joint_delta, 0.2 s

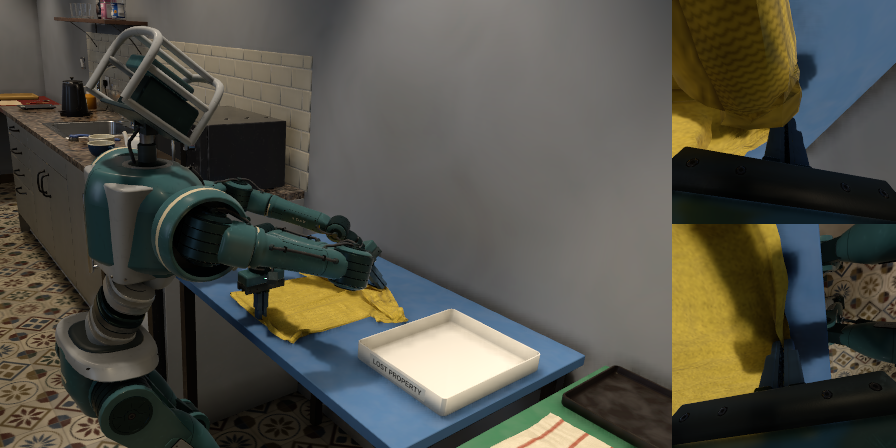R joints 73 20 -96 120 70 -88 10, 297 -19 814, 0 0 -100, -100 0 0, 3. L joints 78 2 -97 47 -104 38 142, 671 -61 826, 50 -38 -77, 86 11 51, 2. Torso joints 353. Base. Camera -413 -1198 1507, 59 74 -31, 79 -61 5

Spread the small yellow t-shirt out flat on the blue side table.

R498501498499500501499502 L499489496482491496503502
